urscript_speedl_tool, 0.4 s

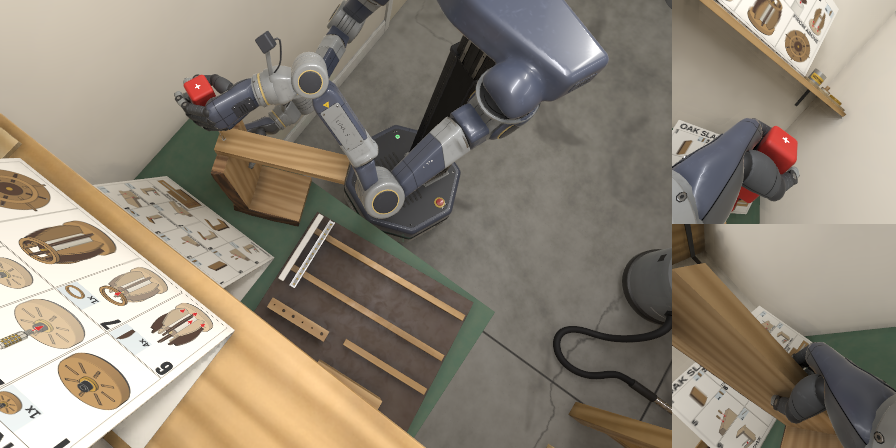R -249 1094 439, -23 24 -94, -97 -1 24, 22, tips 15 27 124, 19 64 125, 5 64 125, -12 64 122, -28 63 109. L -282 727 430, -88 23 40, 42 3 91, 8, tips 21 -29 122, 22 -58 123, 4 -46 122, -13 -52 120, -27 -70 109. Base. Camera 2103, 0 97 24, 100 0 0

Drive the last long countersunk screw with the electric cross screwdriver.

speedl(in_tool([0.000, 0.000, 0.000, 0.00, 0.00, 0.00]), a=5) # right
rq_move(236) # right
set_thumb([0.000, 0.000, 0.000]) # right
set_index([0.000, 0.000, 0.000]) # right
set_middle([0.002, -0.003, -0.002]) # right
set_ring([-0.002, 0.002, 0.002]) # right
set_little([0.000, 0.000, 0.000]) # right
speedl(in_tool([-0.006, -0.002, 0.001, 0.00, 0.00, 0.00]), a=5) # left
rq_move(255) # left
set_thumb([0.000, 0.000, 0.000]) # left
set_index([0.000, 0.000, 0.000]) # left
set_middle([0.000, 0.000, 0.000]) # left
set_ring([0.000, 0.000, 0.000]) # left
set_little([0.000, 0.000, 0.000]) # left
set_base([0.000, 0.000, 0.000])
